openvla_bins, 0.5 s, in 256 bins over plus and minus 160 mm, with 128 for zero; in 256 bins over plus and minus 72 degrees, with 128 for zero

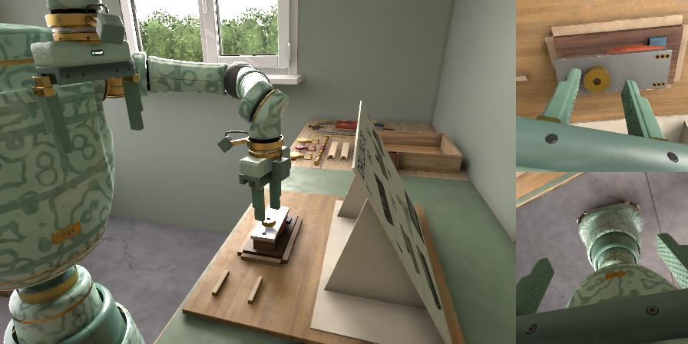R -223 -58 461, 3 92 39, -47 36 -81, 110. L 20 75 653, 5 92 39, 59 -34 74, 44. Base. Camera 417, -3 -92 -39

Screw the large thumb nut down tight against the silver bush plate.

128 128 128 128 128 128 255 101 59 145 127 128 127 185 128 128 128
